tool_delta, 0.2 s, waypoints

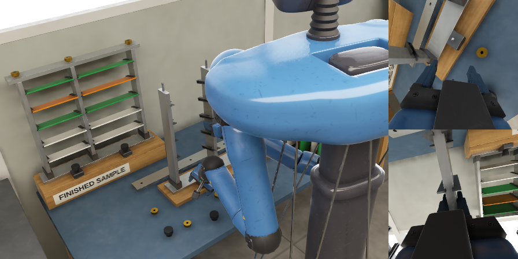R -1 833 1394, -55 27 79, -82 0 -57, 20. L -50 991 1197, -23 81 54, 73 51 -45, 75. Base. Camera 1074, -4 52 85, 100 7 0

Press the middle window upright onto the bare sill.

R504500500500500500480 L500500500 B500500500
